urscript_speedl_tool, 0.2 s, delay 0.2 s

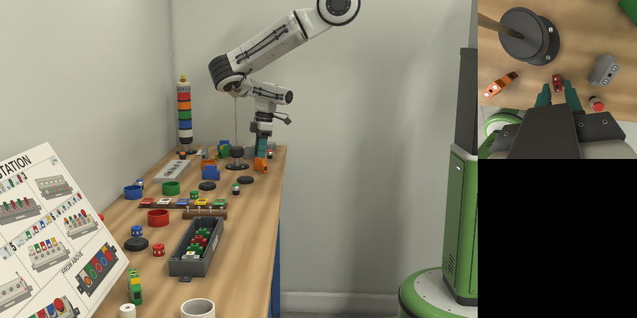R 66 419 1823, -14 99 -3, -19 0 98, 29. Base. Camera 459, -1 23 97, 100 3 0

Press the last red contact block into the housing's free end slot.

speedl(in_tool([-0.003, 0.002, 0.020, 0.00, 0.00, 0.00]), a=5)
rq_move(177)
set_base([0.000, 0.000, 0.00])
